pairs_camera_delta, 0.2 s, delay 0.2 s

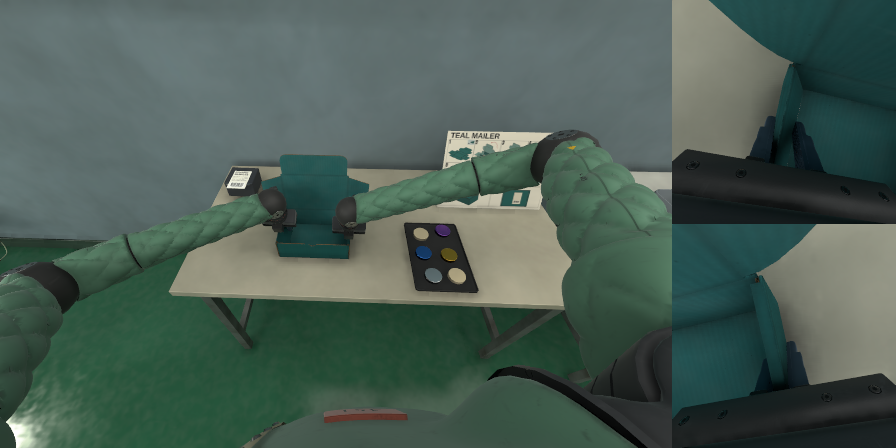R 46 39 970, 2 36 93, 100 3 -3, 9. L -187 13 952, 1 34 94, 100 3 -2, 24. Base. Head -12 48. Camera 1554, 0 -66 -75

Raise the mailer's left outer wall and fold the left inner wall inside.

R: position x=-1 y=+2 z=+3 rotation rx=+1.4 ry=-0.3 rz=+0.0 grip=-2 | L: position x=-10 y=+10 z=+16 rotation rx=+0.2 ry=+0.4 rz=-0.2 grip=-15
